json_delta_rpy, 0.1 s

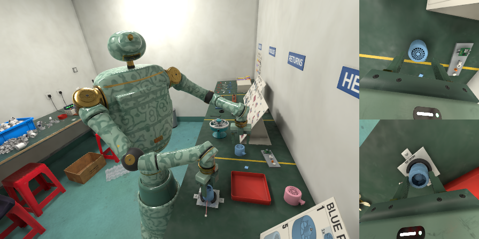R 465 0 62, -3 0 -100, -9 100 0, 50. L 423 390 84, 1 1 -100, 91 41 1, 69. Base. Camera 805 -407 669, -68 60 -42, 70 70 -13

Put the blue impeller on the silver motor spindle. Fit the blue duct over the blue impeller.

{"right": {"grip": 0.39}}
